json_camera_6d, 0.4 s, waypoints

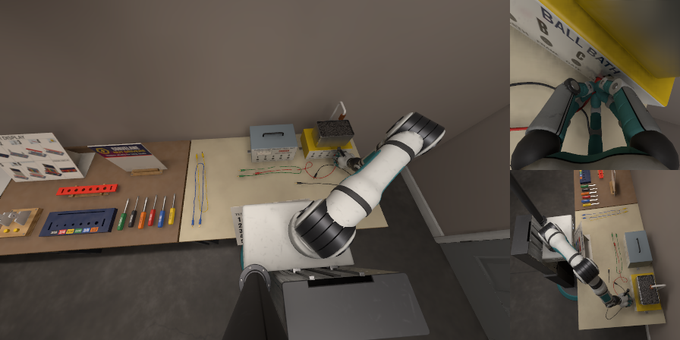R 528 -79 1094, -7 -26 96, 97 20 13, 6, tips 0 -10 146, 10 -3 146, 6 8 145, -6 11 146, -11 -6 146. Base. Camera 1792, 0 -45 -89
{"arm": {"position": [0.528, -0.079, 1.094], "rotation": [0.227, -0.945, -0.236, 0.971, 0.201, 0.129], "gripper": 0.006, "thumb": [0.000, -0.010, 0.146], "index": [0.010, -0.003, 0.146], "middle": [0.006, 0.008, 0.145], "ring": [-0.006, 0.011, 0.146], "little": [-0.011, -0.006, 0.146]}, "base": [0.000, 0.000, 0.000]}

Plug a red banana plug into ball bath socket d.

{"arm": {"position": [0.527, -0.079, 1.094], "rotation": [0.227, -0.945, -0.237, 0.971, 0.201, 0.130], "gripper": 0.023, "thumb": [0.000, -0.020, 0.147], "index": [0.019, -0.006, 0.147], "middle": [0.012, 0.016, 0.147], "ring": [-0.012, 0.016, 0.147], "little": [-0.019, -0.007, 0.146]}, "base": [0.000, 0.000, 0.000]}
